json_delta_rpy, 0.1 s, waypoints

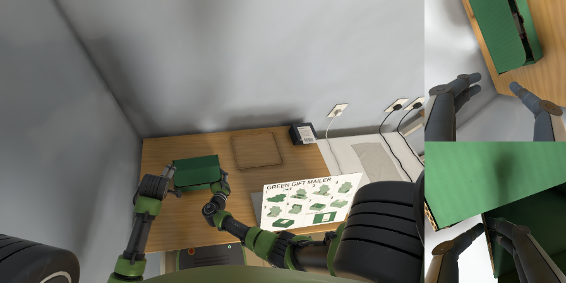R 475 -51 113, 96 18 -20, -13 96 26, 0, tips 0 -26 144, 12 -9 142, -12 -9 141. L 419 146 225, 70 -17 -69, -58 42 -69, 48, tips 0 33 145, 12 -32 146, -12 -32 146. Base. Camera 98 -7 1023, 51 -5 -86, -10 -99 0

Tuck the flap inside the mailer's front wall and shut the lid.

{"right": {"position": {"x": -0.1, "y": 0.5, "z": -0.8}, "rotation": {"roll": 0.2, "pitch": 0.1, "yaw": 0.2}, "thumb": {"thumb_x": 0.0, "thumb_y": 11.3, "thumb_z": -2.8}, "index": {"index_x": 0.0, "index_y": -9.0, "index_z": -6.0}, "middle": {"middle_x": 0.0, "middle_y": -7.0, "middle_z": -4.0}}, "left": {"position": {"x": 33.8, "y": -63.7, "z": 10.0}, "rotation": {"roll": -8.0, "pitch": 10.6, "yaw": 8.9}, "grip": 0.39, "thumb": {"thumb_x": 0.0, "thumb_y": 0.2, "thumb_z": -0.2}, "index": {"index_x": 0.0, "index_y": -0.1, "index_z": -0.1}, "middle": {"middle_x": 0.0, "middle_y": -0.1, "middle_z": -0.1}}, "base": {"forward": 0.1, "left": 0.0, "turn_left": 0.0}}
